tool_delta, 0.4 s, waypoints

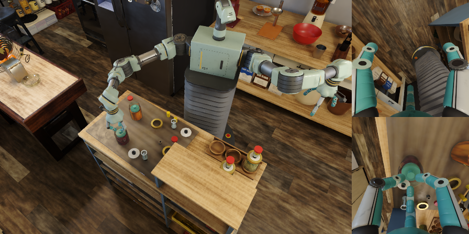R -335 1069 766, 0 100 0, 88 0 47, 26, tips 0 -21 146, 18 11 146, -18 10 146. L 731 940 818, 0 100 0, -58 0 -82, 142, tips 0 82 147, 71 -41 147, -71 -41 147. Base. Camera 1221, -1 79 62, 100 1 0

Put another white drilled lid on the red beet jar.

R439512490500500556510t500495500i505503500m495502500 L500500500500500500500 B500500500
